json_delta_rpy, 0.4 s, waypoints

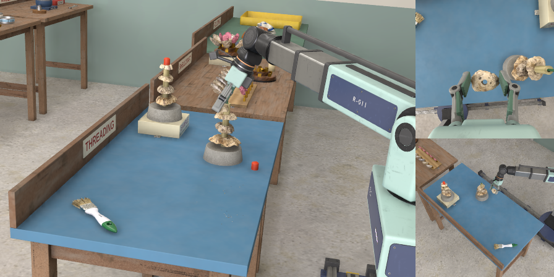R 576 -525 235, 44 -2 -90, -5 -100 0, 58. Base. Camera 300 1162 730, 17 -93 -33, -98 -20 7

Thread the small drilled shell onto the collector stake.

{"arm": {"position": {"x": 8.6, "y": -109.2, "z": 8.8}, "rotation": {"roll": -0.5, "pitch": -0.1, "yaw": -6.4}, "grip": 0.49}, "base": {"forward": 0.0, "left": -0.1, "turn_left": 0.0}}
